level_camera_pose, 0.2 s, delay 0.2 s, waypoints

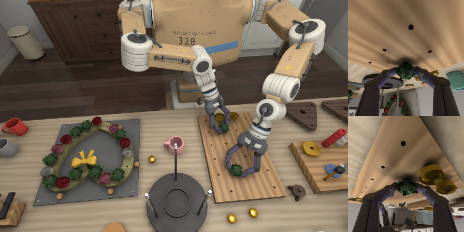R 196 609 416, 40 83 -39, 70 0 71, 33, tips 0 -23 146, 0 26 146. L 214 610 237, -32 83 -47, 83 0 -56, 32, tips 0 24 146, 0 -24 146. Base. Camera 655, -1 79 62, 100 1 0
R549652354540583461570500571033t500500500i500500500 L553652309468583453583500444032t500500500i500500500 B500500500

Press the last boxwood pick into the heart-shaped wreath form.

R549652354540582460570500571015t500529485i500457477 L553652309469583453583500444015t500470485i500543475 B500501500
